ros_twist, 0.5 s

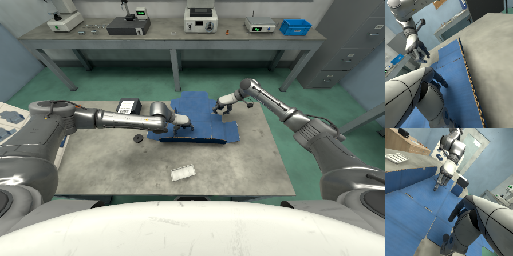R 657 -176 51, 1 11 -99, 4 99 11, 19, tips 16 26 124, 18 75 126, 7 47 79, -11 44 70. L 542 49 17, 0 0 -100, -31 95 0, 61, tips 10 2 134, 17 -103 135, 7 -47 80, -11 -44 71. Base. Head 0 56. Camera 127 -1 677, 56 0 -83, 0 -100 0

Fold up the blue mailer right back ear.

right_twist: {linear: {x: 0.009, y: -0.014, z: -0.016}, angular: {x: 0.00, y: 0.00, z: 0.00}}
right_gripper: {position: 0.028}
right_thumb: {thumb_x: 0.000, thumb_y: -0.010, thumb_z: -0.005}
right_index: {index_x: -0.001, index_y: 0.011, index_z: -0.002}
right_middle: {middle_x: -0.001, middle_y: 0.000, middle_z: 0.003}
right_ring: {ring_x: 0.000, ring_y: 0.000, ring_z: 0.004}
left_twist: {linear: {x: 0.000, y: 0.000, z: -0.024}, angular: {x: 0.00, y: 0.00, z: 0.00}}
left_gripper: {position: 0.061}
left_thumb: {thumb_x: 0.000, thumb_y: 0.000, thumb_z: 0.000}
left_index: {index_x: 0.000, index_y: 0.000, index_z: 0.000}
left_middle: {middle_x: 0.000, middle_y: 0.000, middle_z: 0.000}
left_ring: {ring_x: 0.000, ring_y: 0.000, ring_z: 0.000}
cmd_vel: {linear: {x: 0.000, y: 0.000}, angular: {z: 0.000}}
head: {pan: 0.00, tilt: 0.00}
